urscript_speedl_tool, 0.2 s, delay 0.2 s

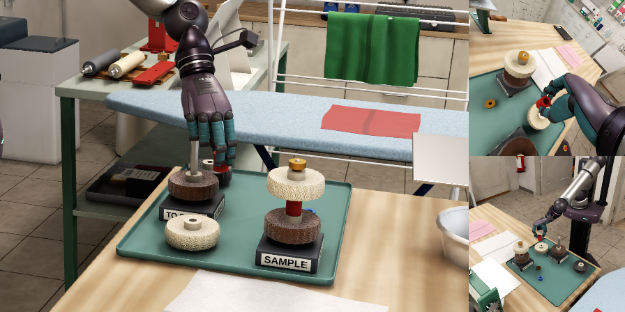R -2 424 1215, 11 99 3, 27 0 -96, 17, tips 15 29 124, 24 62 125, 6 61 125, -10 41 57, -21 40 52. Camera 587, 2 33 94, 100 -5 0

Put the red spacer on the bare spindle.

speedl(in_tool([0.000, -0.180, -0.096, 0.01, -0.01, -0.22]), a=5)
rq_move(248)
set_thumb([0.000, 0.000, 0.000])
set_index([0.000, 0.000, 0.000])
set_middle([0.000, 0.000, 0.000])
set_ring([0.000, 0.000, 0.000])
set_little([-0.002, 0.005, 0.000])
